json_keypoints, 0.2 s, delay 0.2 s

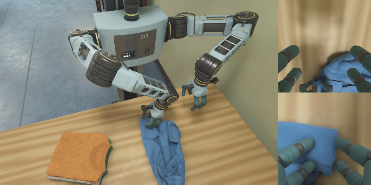R 366 -8 831, -1 -38 -93, -100 3 0, 29, tips 19 -23 131, 19 22 131, -19 22 131, -19 -22 131. L 391 191 967, 1 0 -100, 100 1 1, 69, tips 19 43 131, 19 -42 131, -19 -43 131, -19 43 131. Base. Camera 706 -171 1567, -57 19 -80, 30 95 1
{"right": {"points": [366.9, 37.6, 941.8, 390.3, -8.2, 830.7, 341.7, -6.9, 830.6], "thumb": [18.6, -22.7, 131.4], "index": [18.6, 22.1, 130.9], "middle": [-18.6, 22.1, 130.9], "ring": [-18.6, -22.2, 130.9]}, "left": {"points": [390.7, 191.6, 1087.1, 435.9, 191.6, 967.4, 346.8, 191.0, 966.9], "thumb": [18.6, 42.9, 131.3], "index": [18.6, -42.5, 131.2], "middle": [-18.6, -42.8, 131.1], "ring": [-18.6, 42.7, 130.8]}, "base": [0.0, 0.0, 0.000]}

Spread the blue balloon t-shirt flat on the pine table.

{"right": {"points": [367.0, 37.6, 941.9, 382.6, -8.0, 830.8, 349.5, -7.1, 830.7], "thumb": [18.6, -14.0, 131.2], "index": [18.6, 14.3, 130.9], "middle": [-18.6, 14.3, 130.9], "ring": [-18.6, -14.3, 130.9]}, "left": {"points": [390.8, 191.5, 1087.1, 436.3, 191.6, 967.4, 346.6, 191.0, 966.9], "thumb": [18.6, 42.6, 131.3], "index": [18.6, -42.8, 131.1], "middle": [-18.6, -43.4, 131.1], "ring": [-18.6, 43.0, 130.8]}, "base": [0.0, 0.1, 0.000]}
